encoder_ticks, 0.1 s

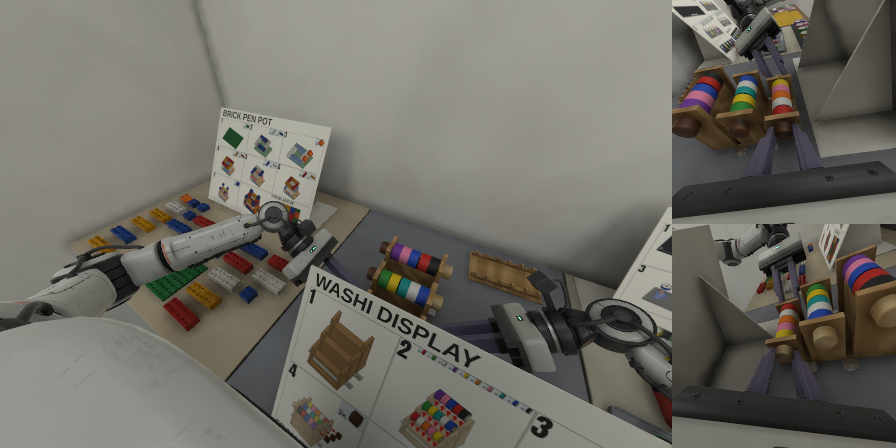R joints 55 39 -69 89 -60 67 -44, 406 -16 61, -30 80 -52, 87 1 -49, 31. L joints 25 57 -32 107 -74 68 -67, 408 149 61, 2 -79 -61, -100 1 -4, 31. Torso joints 383. Base. Camera 143 43 513, 67 39 -63, 51 -86 0
2673,2495,1268,3064,1369,2814,1550,31,2328,2697,1679,3264,1207,2822,1286,31,383,0,0,2048

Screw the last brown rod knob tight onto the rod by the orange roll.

2683,2416,1255,2896,1470,2943,1606,20,2118,2765,1783,3394,1138,2585,1085,20,384,0,0,2048
